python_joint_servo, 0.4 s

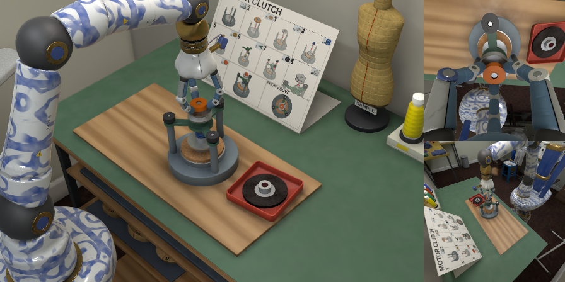R joints -8 18 -12 88 4 75 111, 517 -10 995, 0 1 -100, -44 -90 -1, 35, tips 0 -25 146, 22 12 146, -22 12 147. Torso joints 427. Base. Camera -227 -881 1872, 50 56 -66, 71 -70 -5
arm.servo_j([-0.132, 0.308, -0.203, 1.536, 0.070, 1.305, 1.945])
arm.gripper.move(0.035)
arm.move_thumb(0.000, -0.025, 0.146)
arm.move_index(0.022, 0.012, 0.146)
arm.move_middle(-0.022, 0.012, 0.147)
torso.move(0.427)
base.move(0.000, 0.000, 0.000)

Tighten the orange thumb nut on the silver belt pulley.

arm.servo_j([-0.118, 0.310, -0.182, 1.533, 0.059, 1.308, 1.817])
arm.gripper.move(0.041)
arm.move_thumb(0.000, -0.030, 0.147)
arm.move_index(0.025, 0.014, 0.147)
arm.move_middle(-0.025, 0.014, 0.147)
